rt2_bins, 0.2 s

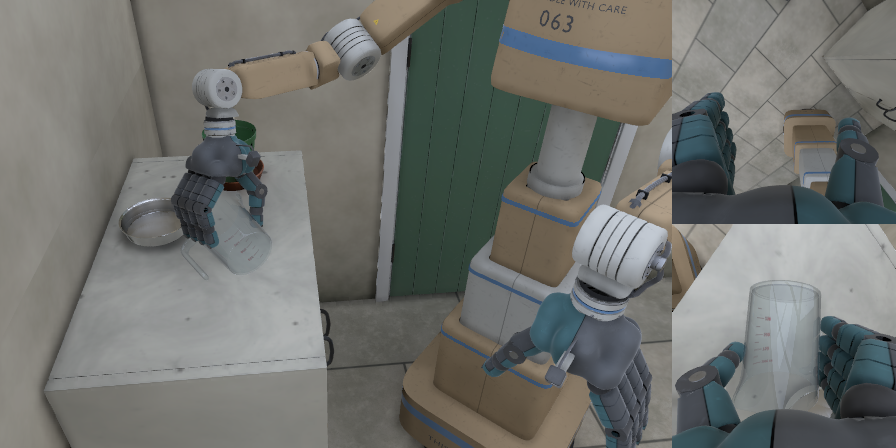R 652 -437 972, 25 22 -94, 96 -15 22, 106, tips 0 -71 180, 43 61 183, 14 61 183, -14 61 183, -43 61 183. L 654 242 991, 0 0 -100, 0 -100 0, 156, tips 0 97 180, 43 -93 183, 14 -93 183, -14 -93 183, -43 -93 183. Camera 1211 296 1626, -63 -51 -59, -63 78 0

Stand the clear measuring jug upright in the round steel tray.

0 129 128 142 126 128 128 107 128 128 128 128 128 128 128 128 128 128 128 128 128 128 128 128 128 128 128 128 128 0 128 128 128 128 128 128 128 128 128 128 128 128 128 128 128
